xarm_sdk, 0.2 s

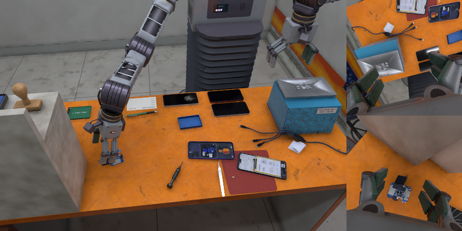R 714 -571 59, 12 -33 -94, -94 -34 -1, 87. L 581 73 269, 0 0 -100, 0 -100 0, 112. Camera 1297 -386 779, -71 7 -71, 11 99 -1
right.set_servo_cartesian([714.5, -570.5, 58.6, -179.7, -20.4, -70.5])
right.set_gripper_position(659)
left.set_servo_cartesian([581.0, 73.3, 269.2, -179.9, 0.1, 0.1])
left.set_gripper_position(850)

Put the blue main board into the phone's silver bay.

right.set_servo_cartesian([714.1, -569.3, 58.3, -179.7, -20.4, -70.5])
left.set_servo_cartesian([580.9, 73.4, 269.3, -179.9, 0.0, 0.1])
